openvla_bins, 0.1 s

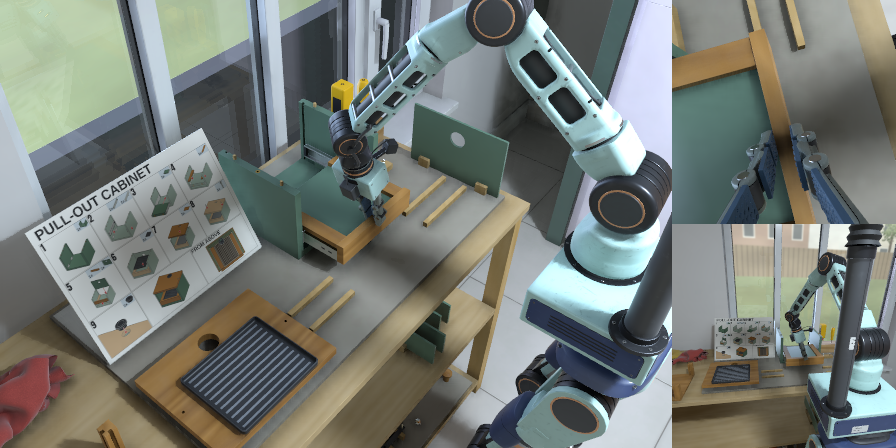R 83 -22 1497, 22 52 83, 77 42 -47, 17. Base. Camera 1119, 0 -73 -68

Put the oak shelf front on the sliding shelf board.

128 128 128 128 128 128 52 128 128 128
